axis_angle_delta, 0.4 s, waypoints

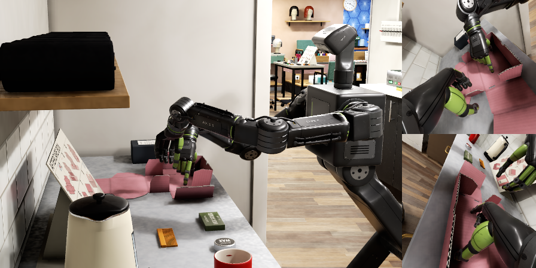R 527 -158 13, 3 0 -100, 35 94 1, 73, tips 15 -15 121, 15 104 124, 7 44 74, -10 40 66, -21 39 59. L 605 -9 114, 9 -2 -100, -18 98 -3, 46, tips 15 -15 125, 21 -74 125, 4 -77 125, -12 -77 122, -27 -76 109. Base. Camera 815 1769 576, -17 -97 -20, -99 17 0

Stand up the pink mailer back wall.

right position: -0.2 -0.1 -1.6; rotation: -0.40 0.88 0.25 1.0; gripper: 5.9; thumb: -0.1 0.7 0.1; index: 0.2 -1.2 0.3; middle: 0.0 0.0 0.0; ring: 0.0 0.0 0.0; little: 0.0 0.0 0.0
left position: 1.7 -1.4 -1.0; rotation: 0.01 -0.60 -0.80 6.5; gripper: 3.6; thumb: 0.0 -0.7 -0.1; index: 0.0 0.4 -0.1; middle: 0.0 0.6 -0.1; ring: 0.0 0.5 0.0; little: 0.0 0.1 0.0
base: 0.0 0.0 0.0
